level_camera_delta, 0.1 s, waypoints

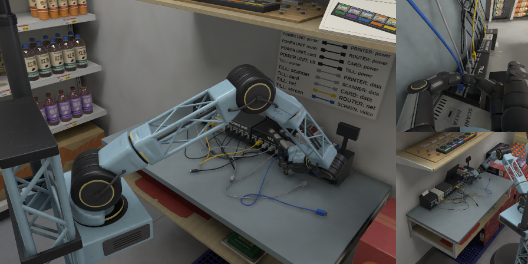R 361 797 1233, -43 40 81, -13 -91 38, 0, tips 0 -13 158, 30 108 171, 0 8 160, -30 94 177. Base. Camera 851, 1 49 87, 100 -2 0

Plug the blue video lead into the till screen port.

R505495503506500500501t500511493i500500500m500482489r500499500 B500500500
